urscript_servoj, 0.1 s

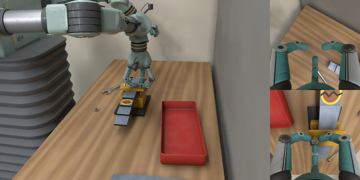R joints 92 -3 -107 75 -109 88 80, 500 89 931, 0 1 -100, -87 49 0, 23, tips 0 -20 133, 17 10 133, -17 10 133. L joints 93 75 -96 128 -158 95 -1, 497 419 1039, 57 25 -78, 75 -55 37, 41, tips 0 28 133, 25 -14 133, -25 -14 133. Torso joints 413. Base. Camera 698 -824 1368, -21 87 -44, 98 21 -4
servoj([1.6073, -0.0509, -1.8652, 1.3056, -1.9036, 1.5285, 1.4029]) # right
rq_move(213) # right
set_thumb([0.000, -0.020, 0.133]) # right
set_index([0.017, 0.010, 0.133]) # right
set_middle([-0.017, 0.010, 0.133]) # right
servoj([1.6257, 1.3040, -1.6753, 2.2281, -2.7598, 1.6560, -0.0150]) # left
rq_move(181) # left
set_thumb([0.000, 0.028, 0.133]) # left
set_index([0.025, -0.014, 0.133]) # left
set_middle([-0.025, -0.014, 0.133]) # left
set_torso([0.413])
set_base([0.000, 0.000, 0.0000])

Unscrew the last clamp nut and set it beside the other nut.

servoj([1.5813, -0.0439, -1.8240, 1.3079, -1.9634, 1.5737, 1.9676]) # right
set_index([0.017, 0.009, 0.133]) # right
rq_move(182) # left
set_thumb([0.000, 0.028, 0.132]) # left
set_base([0.000, 0.000, 0.0002])
